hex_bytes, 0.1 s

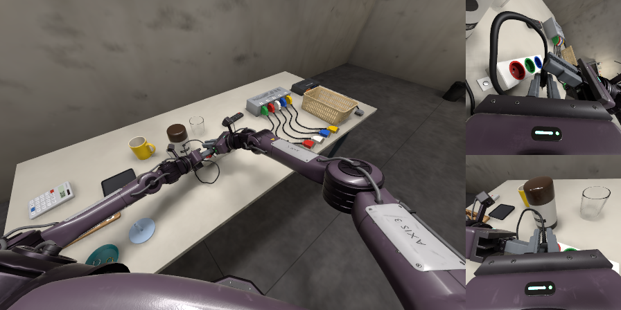R -118 506 527, -86 42 31, 39 12 91, 13. L -106 533 504, 57 30 76, 59 -80 -13, 13. Camera 632, 0 74 67, 100 0 0

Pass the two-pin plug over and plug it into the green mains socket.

8018007B4800800800E16800800800800800800FFE
